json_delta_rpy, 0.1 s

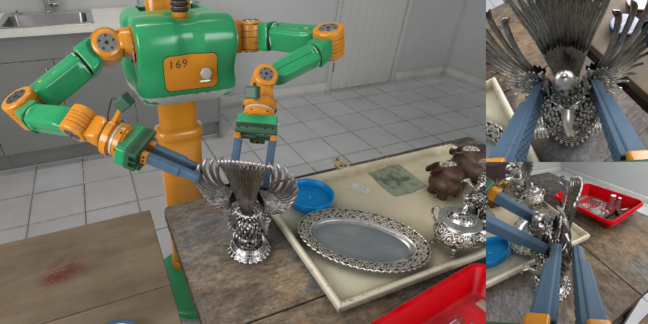R 448 -84 211, 55 78 -31, 79 -60 -10, 11. L 463 16 172, 67 -41 -62, -53 -84 -1, 53. Camera 975 -211 574, -78 33 -54, 38 93 1

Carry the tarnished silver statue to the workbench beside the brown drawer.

{"right": {"grip": 0.10}, "left": {"rotation": {"roll": 0.1, "pitch": -0.1, "yaw": -0.2}, "grip": 0.54}}
